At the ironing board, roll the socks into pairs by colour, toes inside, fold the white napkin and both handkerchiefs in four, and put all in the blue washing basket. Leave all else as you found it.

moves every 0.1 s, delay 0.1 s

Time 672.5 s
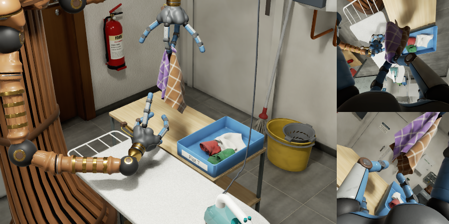C531 R479761684540474588591500458036t500472679i646500657m500527679r354500657e348762623 L496692708493598484541518590000t500505676i639500661m500485679r361500661e486639821

hold
hold
hold
R499499499 L498499499
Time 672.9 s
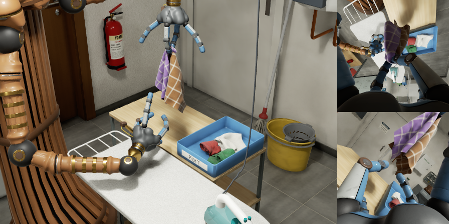C531 R479761684541474588591501458036t500472679i646500657m500527679r354500657e347762623 L496692708493598484540518590000t500505676i639500661m500485679r361500661e486640821

hold
hold
hold
hold
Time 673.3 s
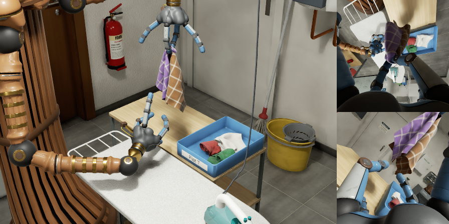C531 R479761683541474588591501458036t500472679i646500657m500527679r354500657e348762623 L496692708493598484540518590000t500505676i639500661m500485679r361500661e486639821

hold
hold
hold
hold
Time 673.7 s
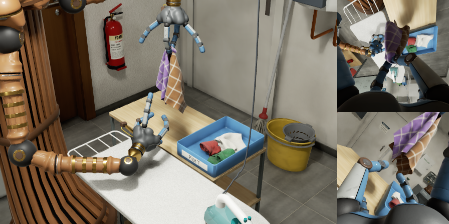C531 R479761683541474588591501458036t500472679i646500657m500527679r354500657e348762623 L496692708493598484540518590000t500505676i639500661m500485679r361500661e486639821

hold
hold
hold
hold
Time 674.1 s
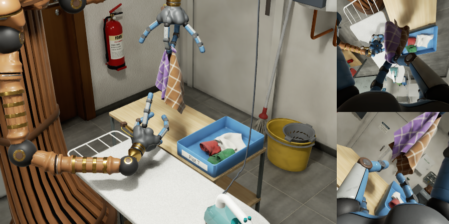C531 R479761683541474588591501458036t500472679i646500657m500527679r354500657e348762623 L496692708493598484540518590000t500505676i639500661m500485679r361500661e486639821

hold
hold
hold
hold
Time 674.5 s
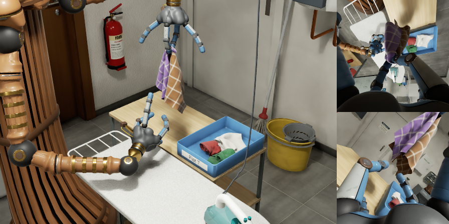C531 R479761683541474588591501458036t500472679i646500657m500527679r354500657e348762623 L496692708493598484540518590000t500505676i639500661m500485679r361500661e486639821

hold
hold
hold
hold
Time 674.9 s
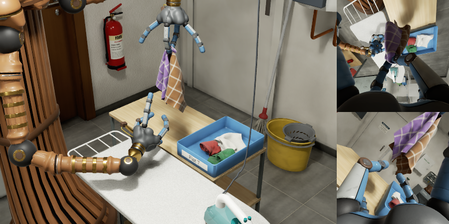C531 R479761683541474588591501458036t500472679i646500657m500527679r354500657e348762623 L496692708493598484540518590000t500505676i639500661m500485679r361500661e486639821

hold
hold
hold
hold
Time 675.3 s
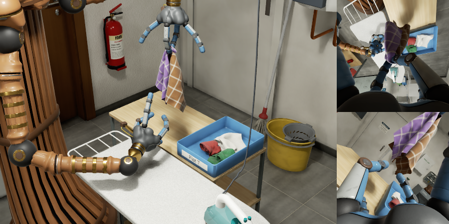C531 R479761683541474588591501458036t500472679i646500657m500527679r354500657e348762623 L496692708493598484540518590000t500505676i639500661m500485679r361500661e486639821

hold
hold
hold
hold
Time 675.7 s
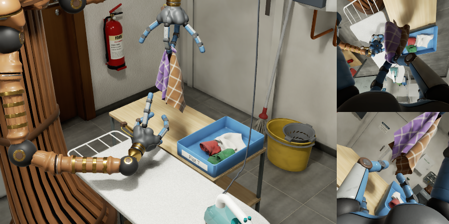C531 R479761683541474588591501458036t500472679i646500657m500527679r354500657e348762623 L496692708493598484540518590000t500505676i639500661m500485679r361500661e486639821

hold
hold
hold
hold
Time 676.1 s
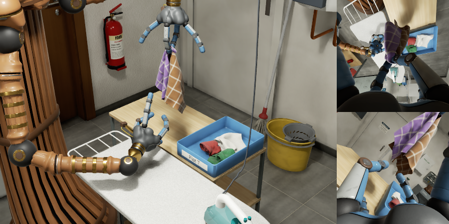C531 R479761683541474588591501458036t500472679i646500657m500527679r354500657e348762623 L496692708493598484540518590000t500505676i639500661m500485679r361500661e486639821

R500499502
R502499506
R504498512
R507497517e511499501
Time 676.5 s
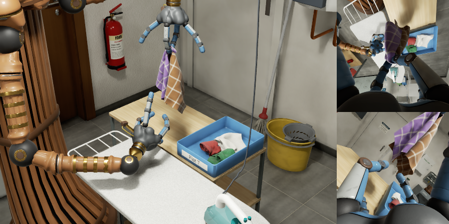C531 R481761686541474588591501458036t500472679i646500657m500527679r354500657e349762624 L496692708493598484540518590000t500505676i639500661m500485679r361500661e486639821

R508496521
R509495522
R509493522
R508492521
